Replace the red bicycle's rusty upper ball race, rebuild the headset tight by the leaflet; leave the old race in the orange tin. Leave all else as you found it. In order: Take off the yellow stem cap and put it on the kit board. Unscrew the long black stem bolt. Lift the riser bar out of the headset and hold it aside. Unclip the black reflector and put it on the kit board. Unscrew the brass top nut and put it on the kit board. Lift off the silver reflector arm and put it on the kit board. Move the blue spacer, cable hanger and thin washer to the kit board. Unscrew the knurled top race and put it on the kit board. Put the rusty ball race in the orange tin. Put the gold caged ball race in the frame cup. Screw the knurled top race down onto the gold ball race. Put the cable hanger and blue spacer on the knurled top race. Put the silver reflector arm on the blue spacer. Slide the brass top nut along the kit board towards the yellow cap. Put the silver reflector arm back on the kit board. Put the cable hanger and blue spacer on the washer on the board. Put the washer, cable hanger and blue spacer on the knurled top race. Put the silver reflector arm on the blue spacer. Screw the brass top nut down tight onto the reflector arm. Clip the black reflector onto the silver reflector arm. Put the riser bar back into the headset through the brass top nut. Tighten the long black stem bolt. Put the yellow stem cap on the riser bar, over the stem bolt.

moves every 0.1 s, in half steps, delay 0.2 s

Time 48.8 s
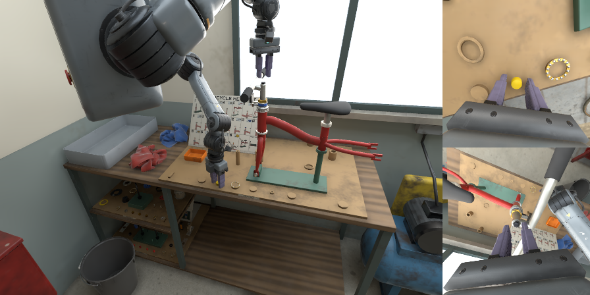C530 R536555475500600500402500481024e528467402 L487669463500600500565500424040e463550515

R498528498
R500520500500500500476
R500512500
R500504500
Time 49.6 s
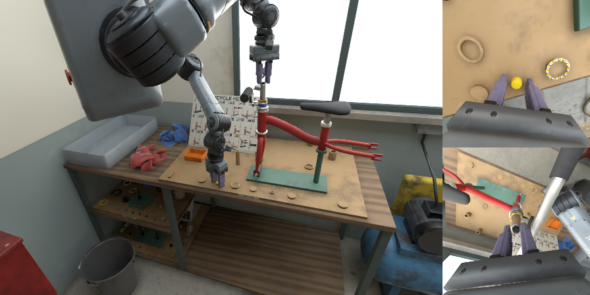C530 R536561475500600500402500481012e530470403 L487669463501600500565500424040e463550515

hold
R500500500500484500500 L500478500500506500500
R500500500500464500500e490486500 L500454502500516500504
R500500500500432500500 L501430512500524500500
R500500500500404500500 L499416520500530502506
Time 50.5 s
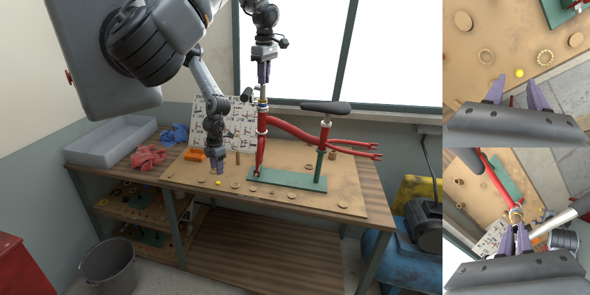C530 R536561475500600500445500416011e524464403 L487647468500600500542500409049e464531525

R498500500498392500500e484486503 L496408538500536502500
R498500500498390500500e494496502 L496408540500534500504
R498500500500390500500e500500500 L496408540500534500500
R498500500500390500500e498498500 L498408538500536502500
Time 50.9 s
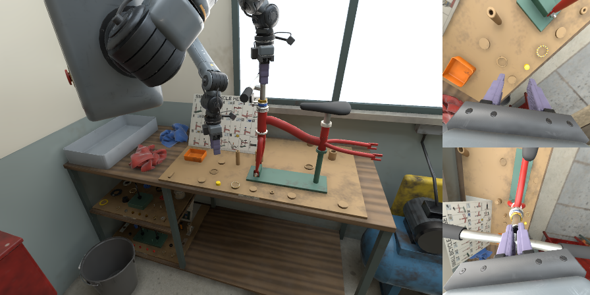C530 R536561475501600500524500403011e521461404 L486627477501600500517500401053e458513533

R498500498498390500500e500500500 L498408538500536502500
R498500498498392500500e502502500 L496408538500534502504
R498500498498392500500e504504500 L496412538502532500500
R500500498500390500500e500498500 L498420534500530500500
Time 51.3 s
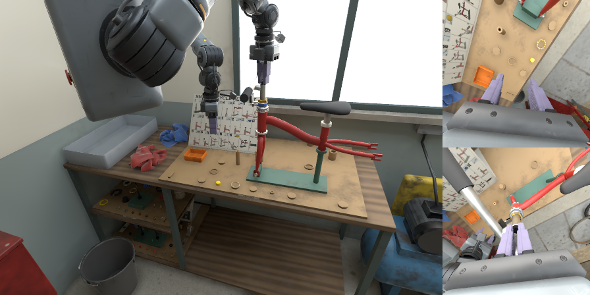C530 R536561475501600500588500453011e521461404 L486606486500600500490500401057e449497539

R500500498500390500500e498498500 L499436526500524502500
R500500498498392500500e500502500 L499456518500518502500
R500500498498392500500e500502502 L500478508
R500500498498392500500e498498502 L500494502500502500500
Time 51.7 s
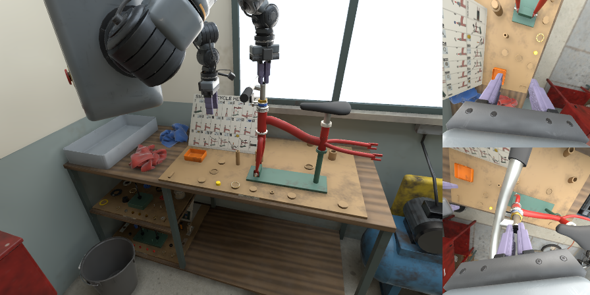C530 R536561475500600500594499534011e521461404 L485590492500600500469500405057e440487541

R500500498500390500500e498498500
R500500498500390500500
R500500498498392500500
R500500500498398498511
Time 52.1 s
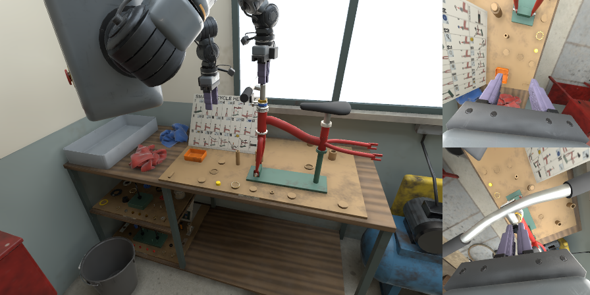C530 R536561475500600501539500592011e520460404 L485588493500600500467500406057e440486541

R500500500500436498500 L500500500
R500500500500478500500
hold
R500498500500508500500
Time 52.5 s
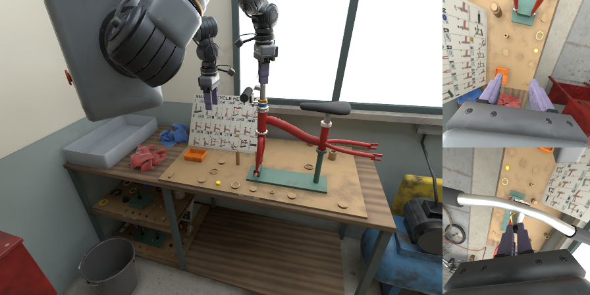C530 R535561475500600500481500598022e516457405 L485588493500600500467500406057e440486541

R500500500500546500500
R502500500500586500500
R500500500500602500500
R500500500500606500500
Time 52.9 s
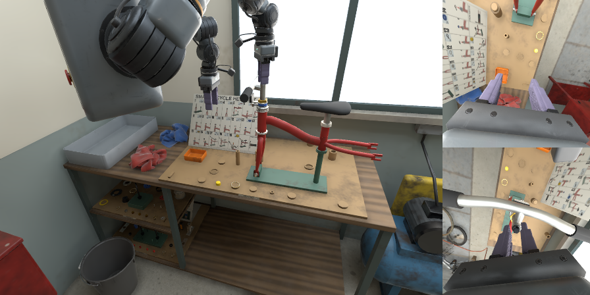C530 R536561475500600500504500600022e519459405 L485588493500600500467500406057e440486541

R500500500500606500500
R500500500500606500500
R500500500500606500500
R500500500500606500500
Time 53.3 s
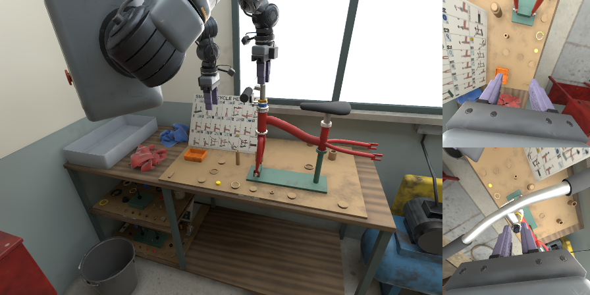C530 R536561475500600500575500566022e525464403 L485588493500600500467500406057e440486541

R500500500500604500500
R500500500500604500500
R500500500500606500500
R500500500500606500500e514520501
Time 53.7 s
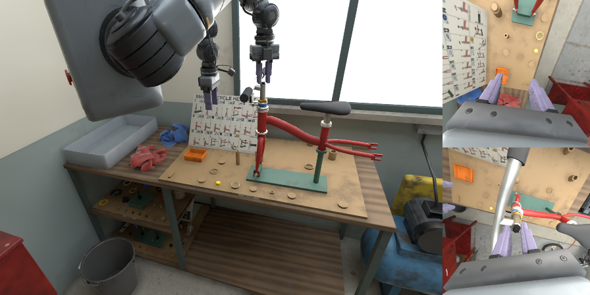C530 R536561475500600500600500492022e529470403 L485588493500600500467500406057e440486541

R500502500500606500500e504506500
R500500500500606500500
R500500500500606500500e502504500
R500500500500606500500e496494502
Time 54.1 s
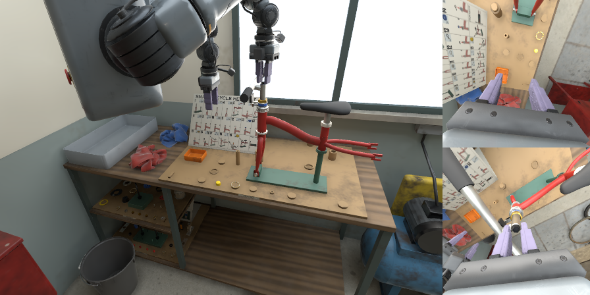C530 R536561475500600500563500423022e532473402 L485588493500600500467500406057e440486541

R500500500500606500500e498498502
R500500500500606500500e498498500
R500500500500606500500e500500500
R498500502500606500500e500500500
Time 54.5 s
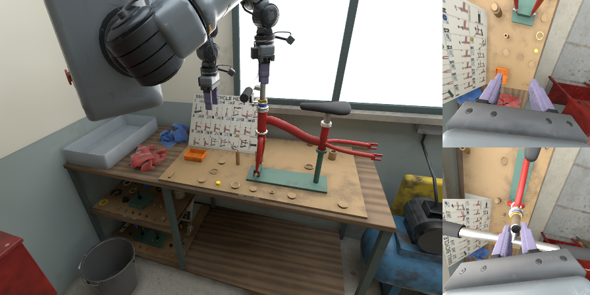C530 R536561475500600500488500401022e531473402 L485588493500600500467500406057e440486541

R500500500500606500500e498498500
R500500500500606500500e500500500
R500500500500606500500e498498500
R500500500500606500500e502502500
